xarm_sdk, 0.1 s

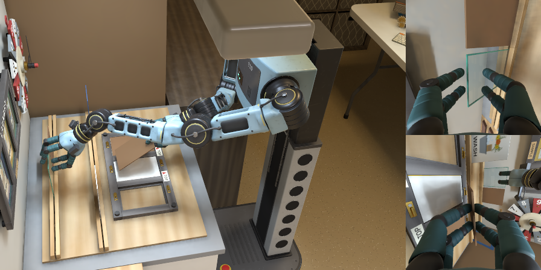R 438 -14 137, 88 -1 -47, 47 0 88, 0, tips 19 -9 129, 19 6 129, -19 8 129, -19 -7 130. L 766 46 150, 77 0 -64, -64 0 -77, 30, tips 19 23 131, 19 -23 131, -19 -22 131, -19 23 131. Base. Camera 628 1214 1233, -22 -72 -65, -97 24 6
right.set_servo_cartesian([438.3, -13.7, 137.2, 118.2, 0.2, 89.8])
right.set_gripper_position(0)
right.move_thumb(18.6, -9.0, 129.3)
right.move_index(18.6, 6.1, 129.5)
right.move_middle(-18.6, 8.2, 129.3)
right.move_ring(-18.6, -6.8, 129.8)
left.set_servo_cartesian([766.0, 45.8, 149.8, -130.0, -0.1, -90.2])
left.set_gripper_position(230)
left.move_thumb(18.6, 23.4, 131.1)
left.move_index(18.6, -23.1, 130.9)
left.move_middle(-18.6, -22.4, 130.6)
left.move_ring(-18.6, 23.4, 131.1)
base.move(0.0, 0.0, 0.0)

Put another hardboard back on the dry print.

right.set_servo_cartesian([428.8, 3.6, 127.6, 118.2, 0.0, 90.2])
right.move_thumb(18.6, -4.3, 127.4)
right.move_index(18.6, -0.6, 126.5)
right.move_middle(-18.6, 0.4, 125.9)
right.move_ring(-18.6, 2.2, 125.8)
left.set_servo_cartesian([766.0, 45.5, 149.8, -130.0, -0.1, -90.2])
left.set_gripper_position(234)
left.move_index(18.6, -23.2, 130.8)
left.move_middle(-18.6, -22.6, 130.4)
left.move_ring(-18.6, 23.7, 130.5)
